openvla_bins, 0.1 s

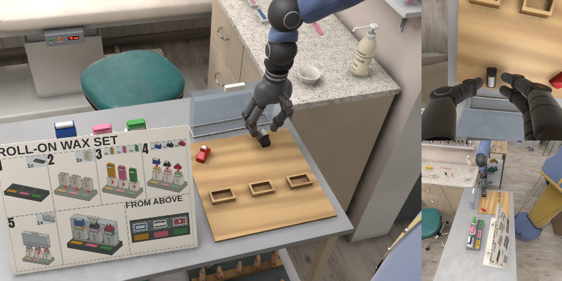R 158 -37 1346, -7 72 69, -93 21 -31, 34, tips 0 -29 177, 15 28 178, -15 28 178. Base. Camera 1831, 5 -71 -70

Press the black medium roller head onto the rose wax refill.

127 133 132 128 128 128 57 128 128 128 128 128 128 128 128 128 128 128 128
